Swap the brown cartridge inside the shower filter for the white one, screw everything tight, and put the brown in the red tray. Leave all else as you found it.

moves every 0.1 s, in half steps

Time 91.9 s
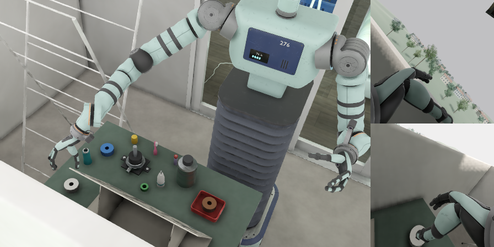C545 R415769455504590456400501494060t513503605i520575605m505575605e473718541 L599695404404486476475501597081t513510603i518411604m503411605e663750486

R506600500500504502500
R506584498
R506564498
R506536500
hold
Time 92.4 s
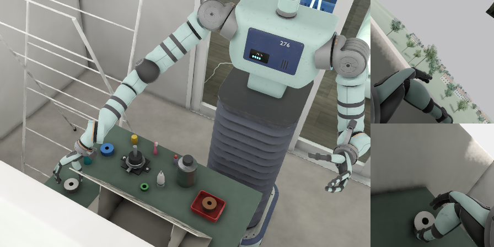C545 R416786455502590456400500495060t513503605i520575605m505575605e479722532 L599695404404486476475501597081t513510603i518411604m503411605e663750486

hold
hold
R504508500t500504500i500495500m500495500
R506516498500502500500
R504522498t500505500i500495500m500495500
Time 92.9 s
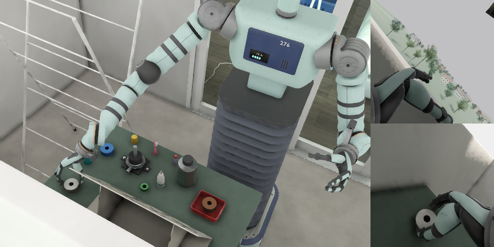C545 R417788454502590456400500496052t513506605i520571605m505571605e480723531 L599695404404486476475501597081t513510603i518411604m503411605e663750486

R502524500t500504500i500495500m500495500
R500518502t500504500i500495500m500495500
R502512500t500504500i500495500m500495500
Rt500499500i500498500m500498500
Rt500506500i499498500m500498499
Rt500513499i499495500m500495499
